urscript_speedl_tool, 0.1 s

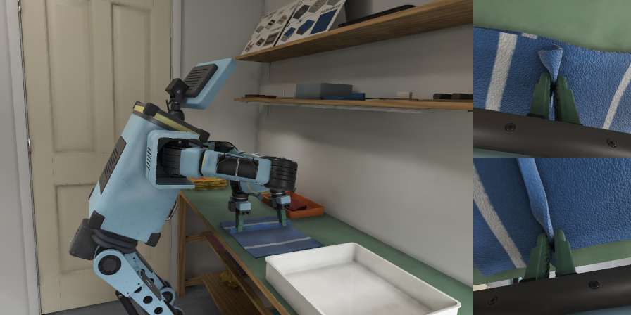R 30 510 1261, 0 100 -1, 39 -1 -92, 8. L 220 512 1341, 18 98 -13, 38 -19 -91, 8. Base. Camera 1341, 1 17 99, 100 -4 0

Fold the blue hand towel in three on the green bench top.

speedl(in_tool([-0.004, -0.001, -0.010, 0.00, 0.00, 0.02]), a=5) # right
rq_move(143) # right
speedl(in_tool([0.000, -0.011, -0.021, 0.00, 0.00, 0.00]), a=5) # left
rq_move(144) # left
set_base([0.000, 0.000, 0.00])
